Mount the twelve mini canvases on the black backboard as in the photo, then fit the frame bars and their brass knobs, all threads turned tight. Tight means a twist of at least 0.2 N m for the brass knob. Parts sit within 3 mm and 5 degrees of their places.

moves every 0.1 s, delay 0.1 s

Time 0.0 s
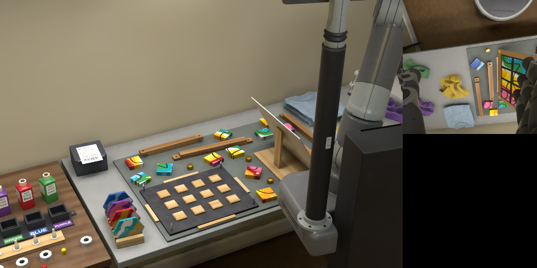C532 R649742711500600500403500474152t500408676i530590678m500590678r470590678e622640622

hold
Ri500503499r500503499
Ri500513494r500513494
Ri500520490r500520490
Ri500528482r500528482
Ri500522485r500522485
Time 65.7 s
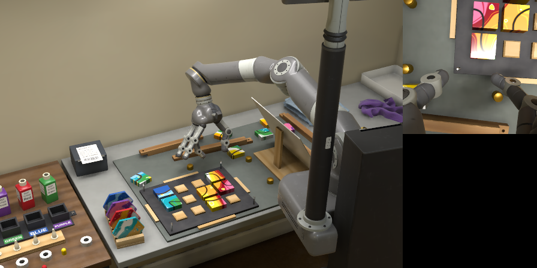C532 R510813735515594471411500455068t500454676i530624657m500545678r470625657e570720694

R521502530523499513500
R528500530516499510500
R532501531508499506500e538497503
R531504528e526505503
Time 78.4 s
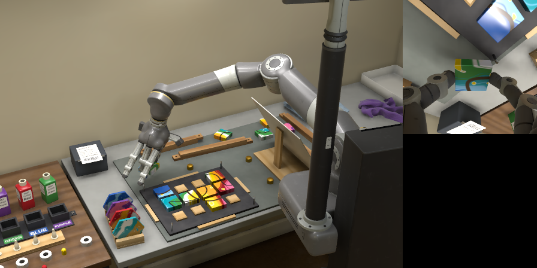C532 R455812710479598503464495407051t500466674i530624657m500540680r470625657e563716691

R534498489494464500500
R533500489494466499500
R531503489495468499500
R528507490496475499500
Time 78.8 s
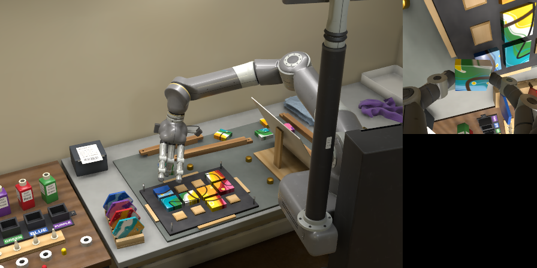C532 R470811705482597485518488402051t500466674i530624657m500540680r470625657e576716696

R525511492497484498500
R515514495498492499500
R505514497e501510502
R501509499500500499500e499508501
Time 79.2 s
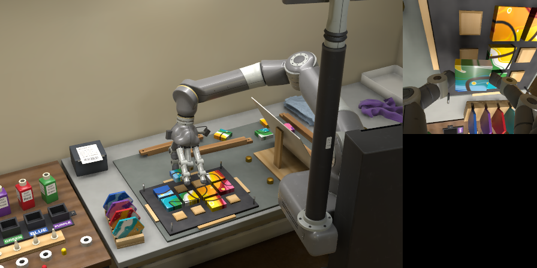C532 R480815701488597477544485411051t500466674i530624657m500540680r470625657e581717697

hold
hold
hold
R500504501499500500500
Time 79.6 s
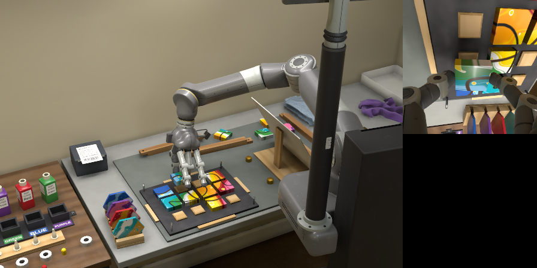C532 R481818701488597477544484411051t500466674i530624657m500540680r470625657e580719697

R500507501498500500500
R500510501497500499500
R500512501497499499500
R500512501
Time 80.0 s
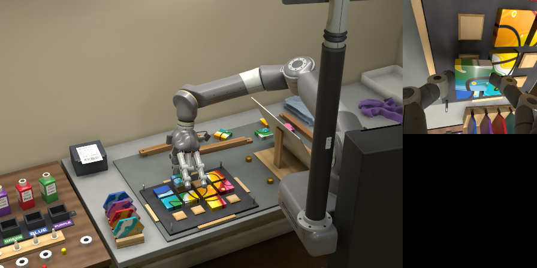C532 R481820701489596474544481412051t500466674i530624657m500540680r470625657e579722697

R501510501
R501507500
R500504500
hold
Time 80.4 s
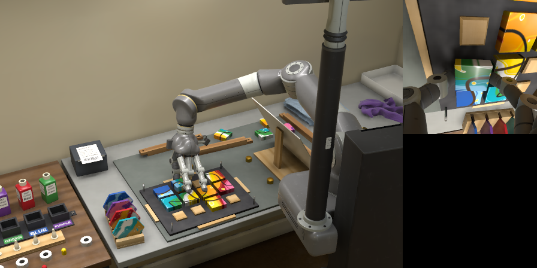C532 R481825701490596473544480413051t500466674i530624657m500540680r470625657e578725697

hold
hold
Rt500499501m500496500
R500499500t500499500m500499500
Rt500499500m500502500
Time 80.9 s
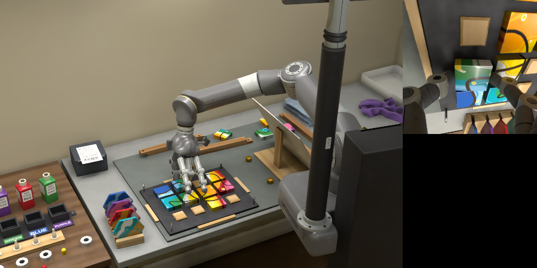C532 R481825701490596473544480413052t500465675i530624657m500540680r470625657e578725697

R500498500t500498500m500503500
R500493500t500497500m500504500
R501486500t500492500m500506499
R501477500t500492501m500503499
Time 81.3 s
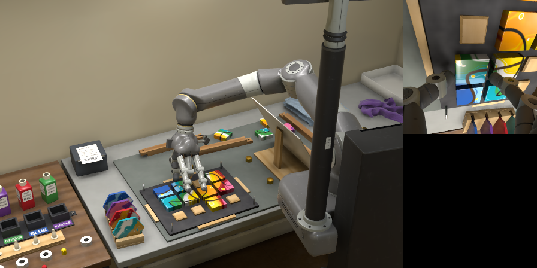C532 R481823701490596473544480413058t500462675i530624657m500544680r470625657e578724697

R500471500t500493501m500500499e505485499
R500468500m500498499e505485499
R500470500
R500478500
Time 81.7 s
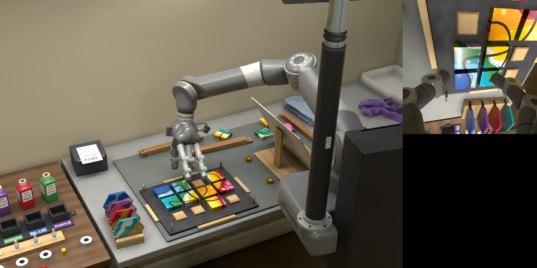C532 R481810702489596473544480413066t500455676i530624657m500545679r470625657e580718697

R500488499t500499500
hold
R500499500
hold
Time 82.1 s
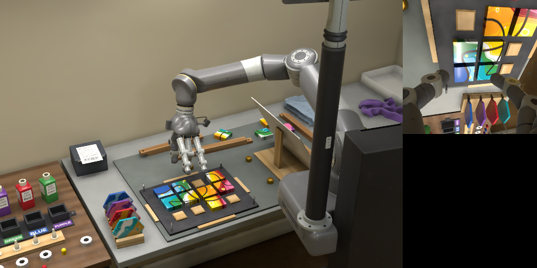C532 R481805701490596473544480413066t500454676i530624657m500544678r470625657e581714696

hold
B501500500
B509500500
B523500500
B538500500
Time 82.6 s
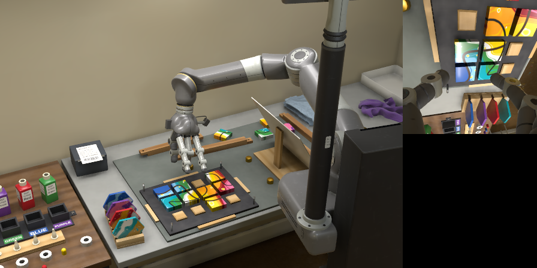C532 R481805702490596473544480413066t500454676i530624657m500544678r470625657e580714698

B548500501
B551500501
B549500501
B541500500
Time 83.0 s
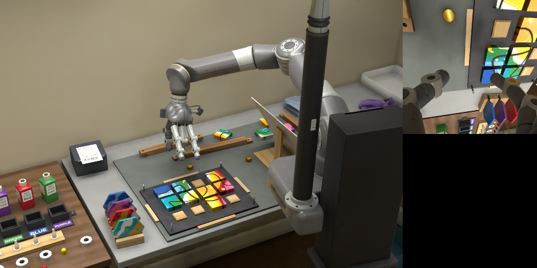C532 R475806724490596473544480413066t500454676i530624657m500544678r470625657e575714717

B528500500
B512500500
hold
hold
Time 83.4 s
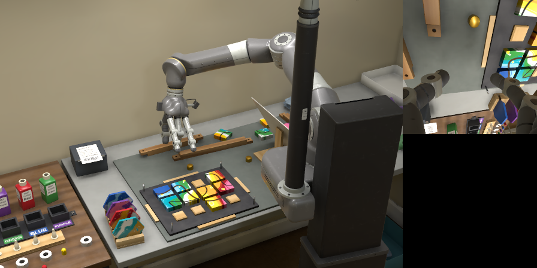C532 R472806734490596472545480413066t500454676i530624657m500544678r470625657e571714729

hold
hold
hold
hold
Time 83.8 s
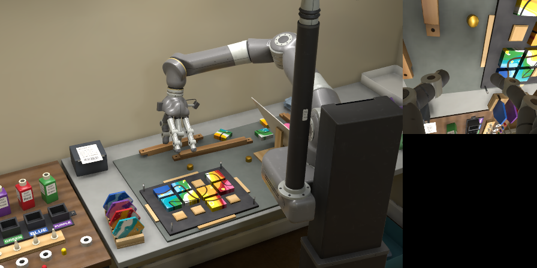C532 R472806734490596473545480413066t500454676i530624657m500544678r470625657e572714729

R507500509500501500500
R514500518501502500500
R521499526502507499500
R525499532503514498500
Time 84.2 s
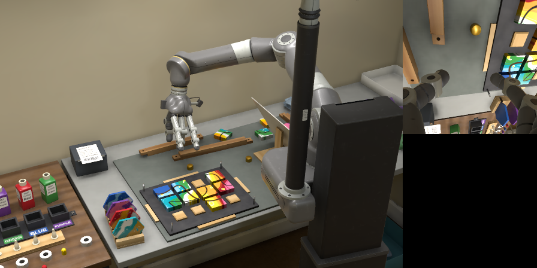C532 R476806739489596474542481411066t500454676i530624657m500544678r470625657e574713729

R531499540506523497500e527490502
R536500545508531495500e528488501
R537499547507535493500e520488499
R536499547507535492500e510488498
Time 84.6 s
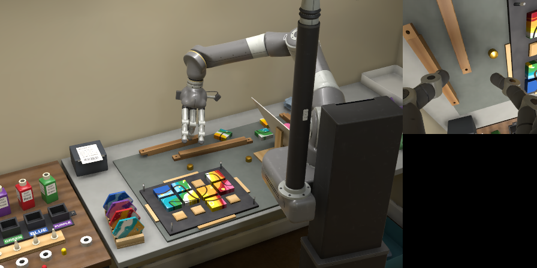C532 R491805758488598488503488401066t500454676i530624657m500544678r470625657e585709730

R536503546506534491500e504492498
R538507546505532491500
R538512541503523493500
R536515535501513496500
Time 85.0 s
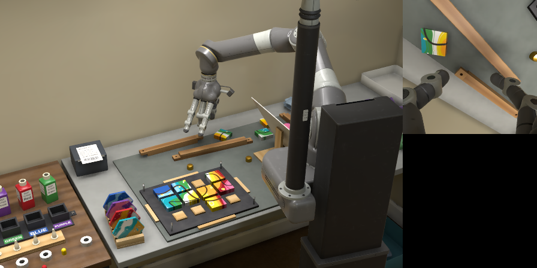C532 R505807776496600499457497410067t500454676i530624657m500544678r470625657e588706729

R531517528501505498500
R525518521e510515504
R515517513
R509514507500500500500
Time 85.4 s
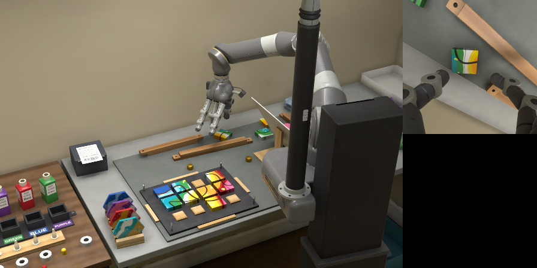C532 R521815790500600500447500415067t500454676i530624657m500544678r470625657e591711731

R503508502
hold
hold
R500499500
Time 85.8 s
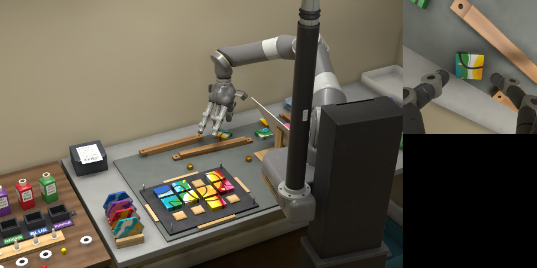C532 R522818791500600500447500415067t500454676i530624657m500544678r470625657e592714731

hold
hold
R500505500
R500510500
R500516500
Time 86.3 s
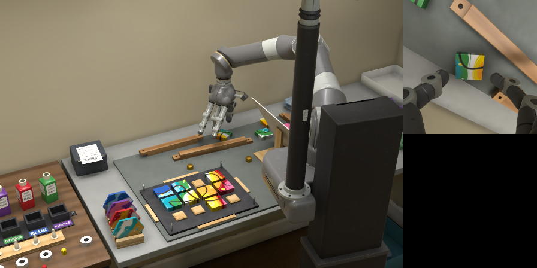C532 R522820791500600500447500415067t500454676i530624657m500544678r470625657e592714731

R500519500
R500518500
R500514500
R500510500
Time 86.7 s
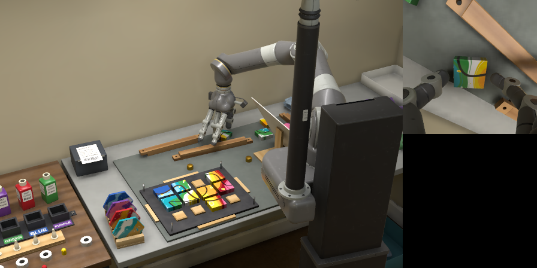C532 R522827791500600500447500415067t500454676i530624657m500544678r470625657e591719732

R500506500
R500503500
hold
hold
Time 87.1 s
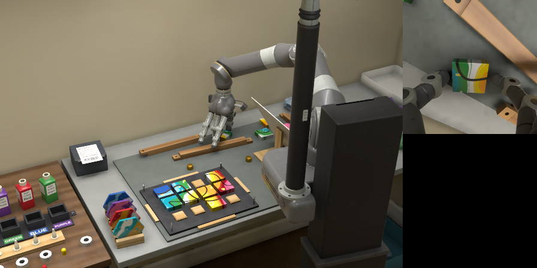C532 R522830791500600500447500415067t500454676i530624657m500544678r470625657e590720732

hold
Rt500509500m500493500
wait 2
Rm500494500
Rt500503500m500494500
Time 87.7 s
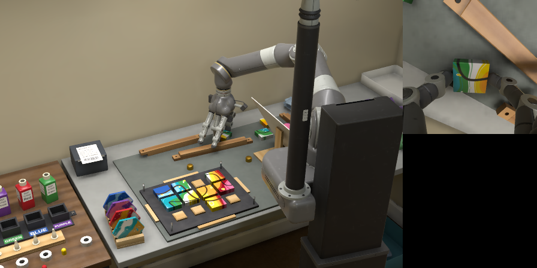C532 R522830791500600500447500415054t500461676i530624657m500539678r470625657e590720732

Rt500505500
Rt500506500
Rt500508499
Rt500508498
Rt500508497
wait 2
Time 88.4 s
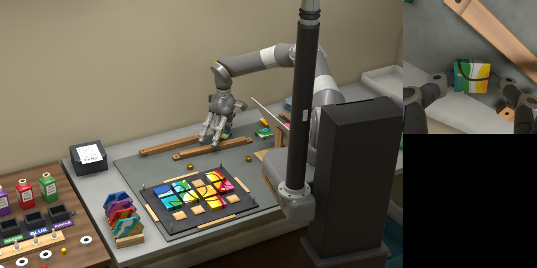C532 R522830791500600500447500415052t500464676i530624657m500539679r470625657e590720732

R499492499
R498484496
R494476490e504485498
R488473483
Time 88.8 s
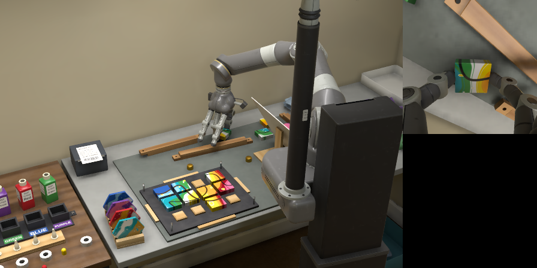C532 R521826791500600500447500415052t500465675i530624657m500540680r470625657e591718732

R482473474500497500500
R478476464499492500500
R477482455497485501500
R477488450496478501500e500489497
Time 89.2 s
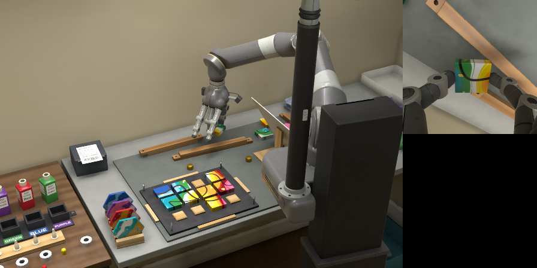C532 R514815779500600500452500412052t500465675i530624657m500540680r470625657e591708730

R479493448496474501500e499494498
R481495447495472501500e496494498
R484496445494471500500e494495498
R487497444495472500500
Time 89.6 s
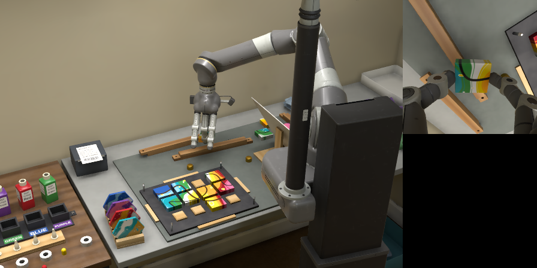C532 R505811759499600495483495402052t500465675i530624657m500540680r470625657e590703729

R489500444495473500500
R491503444495474499500
R492506447496479498500e485501499
R492507451497486499500e486504500
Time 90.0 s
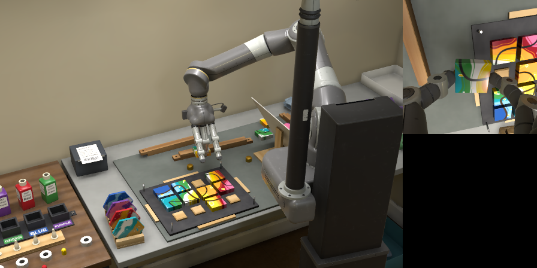C532 R499811730504599488531487406052t500465675i530624657m500540680r470625657e585701727

R493508459498493500500e488504500
R495509467e490505500
R497511478
R498511487499500500500
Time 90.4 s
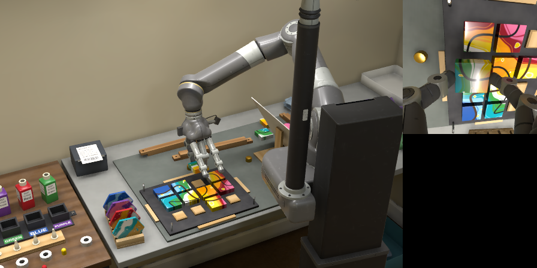C532 R496815712507599487543485411051t500465675i530624657m500540680r470625657e580702727

R500506494
hold
R500500501
R500500501
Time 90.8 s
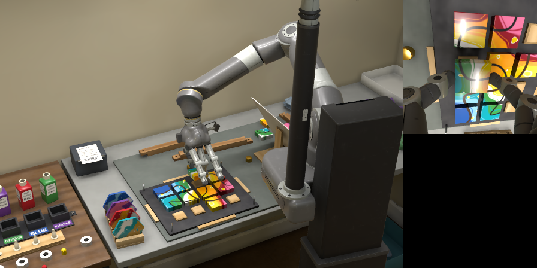C532 R495818708507599486543484411052t500465675i530624657m500540680r470625657e578704728

hold
R500503501
R500506501499500499500
R500510501498500499500
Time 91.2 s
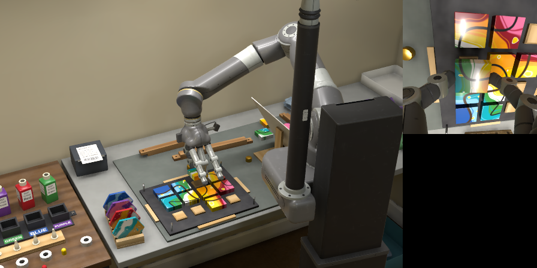C532 R495818708507599486543484411052t500465675i530624657m500540680r470625657e578704728

R500513502498501499500
R501512501
R500509500
R500506500
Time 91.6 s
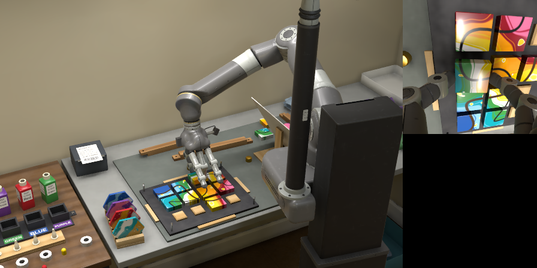C532 R495823709508598483542481411052t500465675i530624657m500540680r470625657e576708728

R500504501
hold
hold
hold
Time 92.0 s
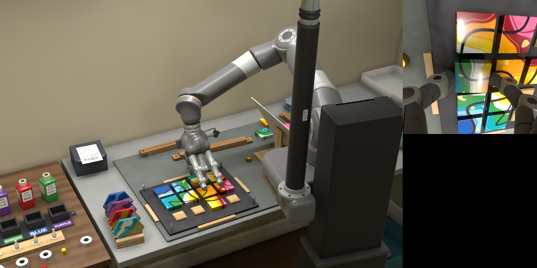C532 R495825709508598483542481411052t500465675i530624657m500540680r470625657e576709729

Rt500499501m500496500
R500499500t500499500m500499500
Rt500499500m500502500
R500498500t500498500m500503500
R501494501t500497500m500504500
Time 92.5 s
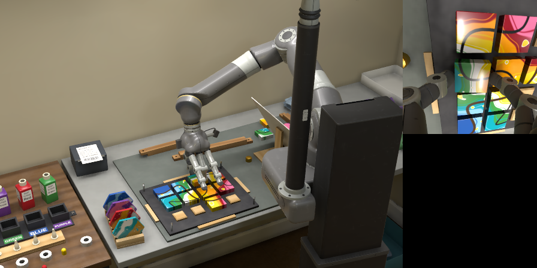C532 R495825709508598483542481411055t500464675i530624657m500542680r470625657e576709729

R501489504t500492500m500506499e505496500
R501483511t500492500m500502499e508494500
R502478519500502500500
R503473530500509500500t500496500
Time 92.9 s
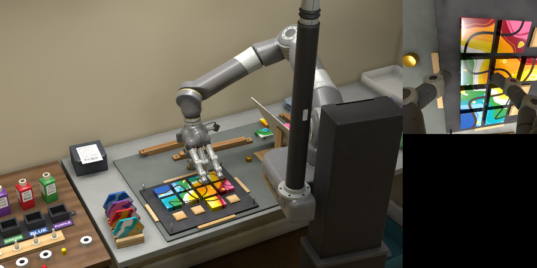C532 R496819713508598483542482411065t500457675i530624657m500546679r470625657e578707729

R506472539500517500500m500499499
R507474546501527500500e522491499
R507477547501537500500e524494500
R507481543502541500500t500499501e522494499
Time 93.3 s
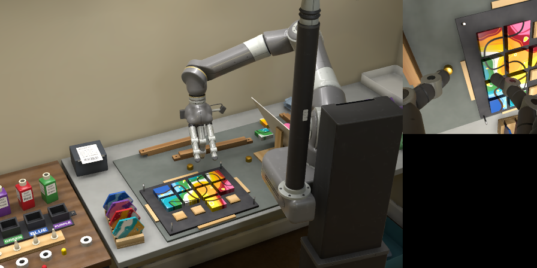C532 R498807731502598482510482402066t500455675i530624657m500544678r470625657e586701728

R507485537502542500500
R506489533502542500500
R507490532502542499500
R508492531501542499500e511495498
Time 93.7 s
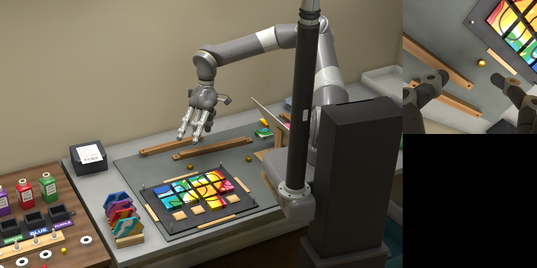C532 R501801747492599487448485416067t500454676i530624657m500544678r470625657e594698727

R509493531501542499500e510497499
R511495532501542499500e507495498
R511496531502541498500e504494497
R513497529501541498500
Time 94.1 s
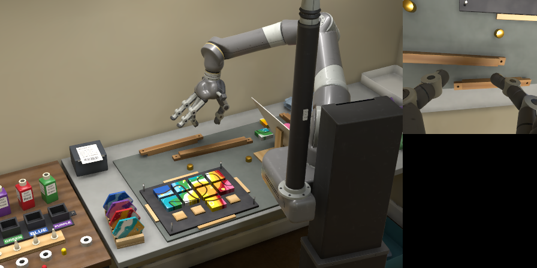C532 R506798762488599495407487466067t500454676i530624657m500544678r470625657e598696726

R515498529500542498500
R518500529500542498500
R519501526500542499500e502497499
R521501525500542499500e504499499
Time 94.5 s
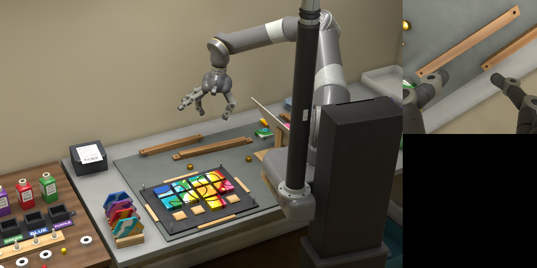C532 R513797775491600502405491530067t500454676i530624657m500544678r470625657e598693725

R524503525500542498500e501500500
R524503523499542498500
R524504522499542499500
R525505521499542499500e502502500
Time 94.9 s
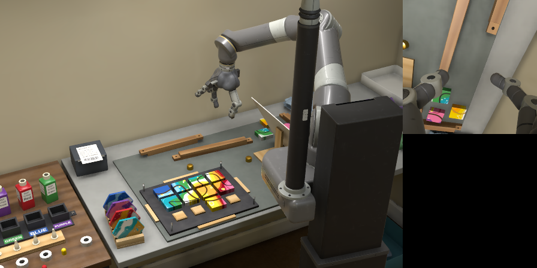C532 R523799786496600505443493582067t500454676i530624657m500544678r470625657e598693725

R527505520499542499500e503505502
R527506519499541499500
R527507519498542500500
R527508519498542501500
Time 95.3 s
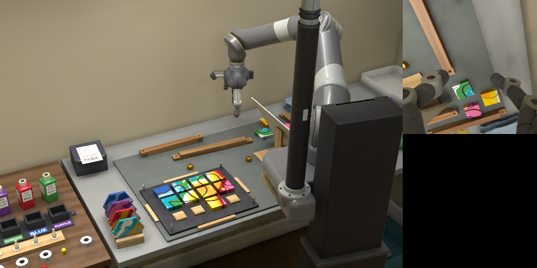C532 R536801794500600504505496600067t500454676i530624657m500544678r470625657e599695725

R529509519499542500500e505509503
R532510520499542500500e507512504
R535512522499541501500e509514504
R540516525499536501500e510518505
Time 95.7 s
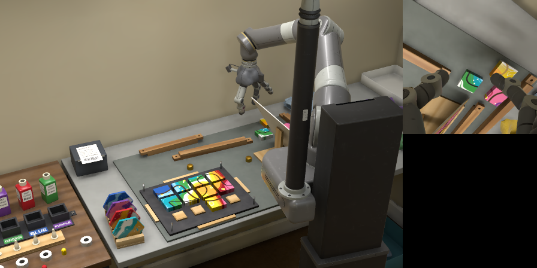C532 R549805803501600501566499575067t500454676i530624657m500544678r470625657e601699727

R542518526500530501500e510521506
R537519522500520500500
R528518516500510500500
R518516510501504500500
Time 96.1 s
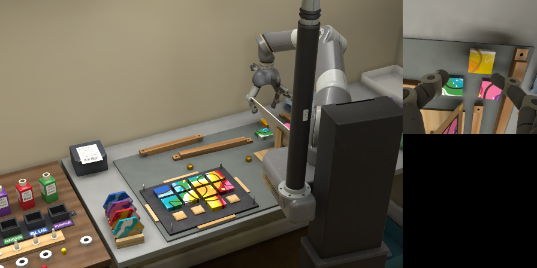C532 R566813813500600499590500544067t500454676i530624657m500544678r470625657e605709729

R510514506501501500500
R504508503
R501502501
hold
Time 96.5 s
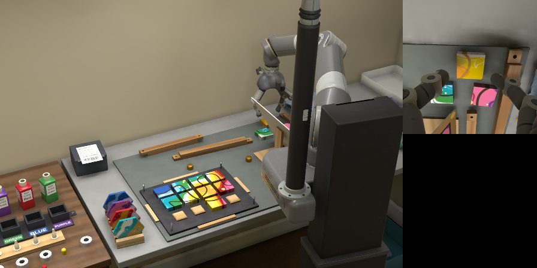C532 R570818816499600500591501542067t500454676i530624657m500544678r470625657e605714731

hold
R500505500
R500510500
R500516500
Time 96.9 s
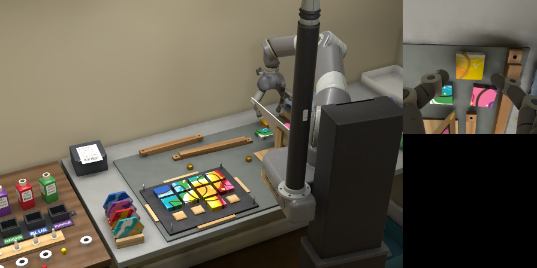C532 R571820816500600500591500542067t500454676i530624657m500544678r470625657e605714731

R500519500
R500518499
R500514499
R500509500
